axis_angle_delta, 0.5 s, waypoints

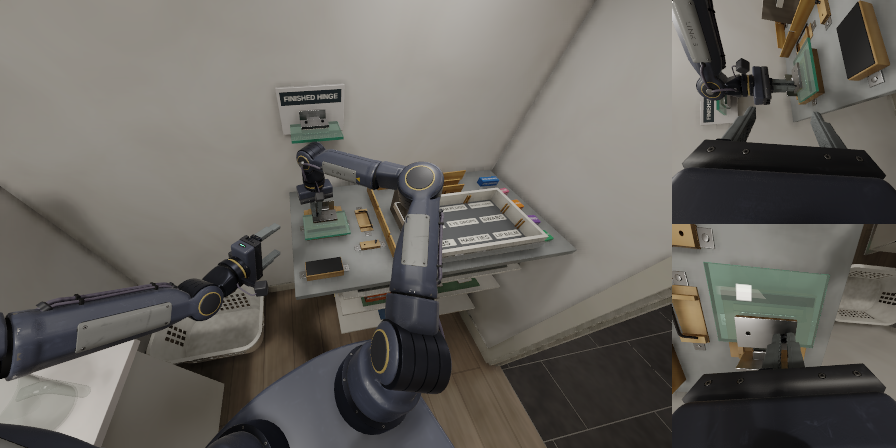R 576 -258 83, 0 0 -100, 16 99 0, 8. L 447 -76 173, 52 -81 -28, -15 24 -96, 80. Base. Head -29 48. Camera 42 -39 654, 58 -33 -74, -49 -87 0

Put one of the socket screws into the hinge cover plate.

right position: 0.0 0.0 -0.4; rotation: 0.00 -0.01 -1.00 5.5; gripper: 0.0
left position: 0.0 -0.1 0.0
base: 0.0 0.0 0.0
head: 0.4 -0.1
